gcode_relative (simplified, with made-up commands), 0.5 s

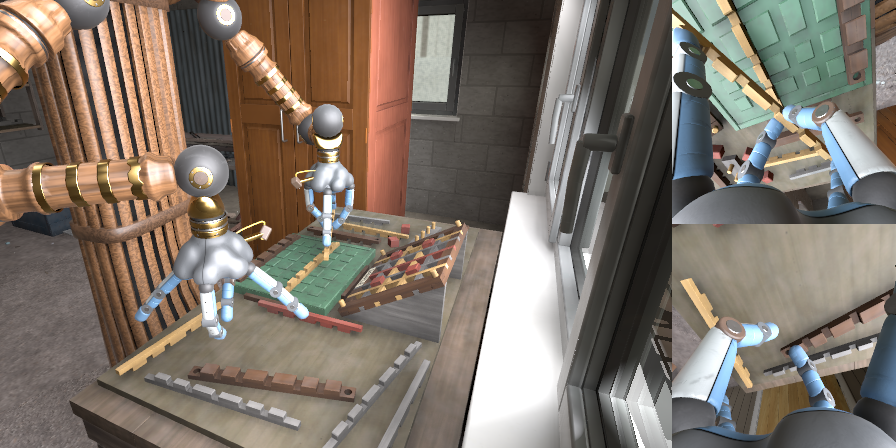R 446 -389 91, 0 1 -100, 34 -94 -1, 28, tips 0 -24 179, 146 0 158, 0 24 179, -146 0 158. L 483 80 109, 1 2 -100, -96 -28 -1, 5, tips 0 11 178, 127 0 172, 0 -13 179, -127 0 172. Base. Camera 845 -893 531, -31 87 -38, 94 33 -1

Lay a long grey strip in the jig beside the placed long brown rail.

T1 G91 G1 X26.5 Y-92.4 Z-13.2 A-0.1 B0.5 C-18.3 S28.1
T2 G91 G1 X-42.4 Y-90.5 Z-21.5 A0.3 B0.0 C-19.0 S0.0
